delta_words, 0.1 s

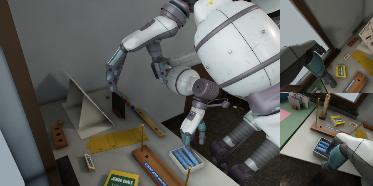R 257 555 570, 28 96 -6, -86 23 -46, 27, tips 22 25 153, 22 90 155, 9 55 92. L 1 190 437, 0 100 1, 97 0 23, 119, tips 22 14 152, 30 -130 154, 6 -130 154. Base. Camera 1400, 1 46 89, 100 -2 0

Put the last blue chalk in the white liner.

R down 15 tipaway 0 open 1t500500500i500500500m499500501 L right 0 B500500500
